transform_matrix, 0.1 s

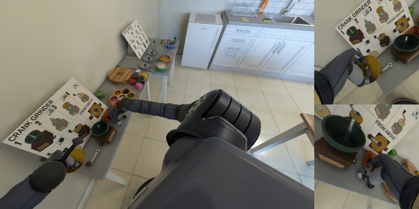R 560 -234 39, 0 0 -100, 95 30 0, 5, tips 15 34 124, 16 63 125, 6 44 70, -10 40 62, -21 40 56. L 469 53 170, 3 -13 -99, -98 -18 0, 15, tips 18 -26 107, 18 -67 109, 6 -45 63, -10 -43 56, -22 -42 51. Base. Camera 96 -61 730, 37 -50 -78, -80 -59 0
right matrix: -0.300 0.954 -0.002 0.560 0.954 0.300 0.003 -0.234 0.003 -0.001 -1.000 0.039; gripper: 0.005; thumb: 0.015 0.034 0.124; index: 0.016 0.063 0.125; middle: 0.006 0.044 0.070; ring: -0.010 0.040 0.062; little: -0.021 0.040 0.056
left matrix: 0.179 -0.983 0.028 0.469 -0.974 -0.181 -0.133 0.053 0.136 -0.004 -0.991 0.170; gripper: 0.015; thumb: 0.018 -0.026 0.107; index: 0.018 -0.067 0.109; middle: 0.006 -0.045 0.063; ring: -0.010 -0.043 0.056; little: -0.022 -0.042 0.051
base: 0.000 0.000 0.000

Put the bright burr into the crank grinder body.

right matrix: -0.300 0.954 -0.001 0.560 0.954 0.300 0.003 -0.234 0.003 0.000 -1.000 0.063; gripper: 0.000; thumb: 0.016 0.046 0.119; index: 0.018 0.050 0.121; middle: 0.006 0.044 0.067; ring: -0.010 0.040 0.059; little: -0.021 0.040 0.054
left matrix: 0.179 -0.983 0.029 0.468 -0.974 -0.181 -0.133 0.053 0.136 -0.004 -0.991 0.171; gripper: 0.000; thumb: 0.017 -0.033 0.103; index: 0.019 -0.057 0.104; ring: -0.010 -0.042 0.057; little: -0.021 -0.042 0.050
